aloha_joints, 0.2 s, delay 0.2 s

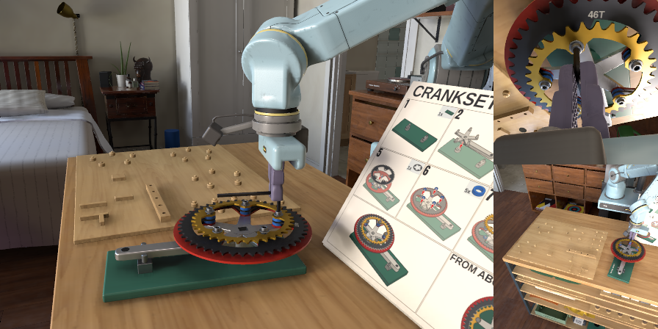R joints -56 62 -61 96 41 74 145, 574 187 943, -1 1 -100, 20 98 1, 4. Torso joints 580. Base. Camera 822 714 1156, -34 -89 -29, -93 35 1
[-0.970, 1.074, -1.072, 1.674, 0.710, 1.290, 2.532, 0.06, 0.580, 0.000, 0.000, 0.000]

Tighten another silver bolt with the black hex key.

[-0.966, 1.051, -1.064, 1.671, 0.681, 1.288, 2.487, 0.00, 0.580, 0.000, 0.000, 0.000]
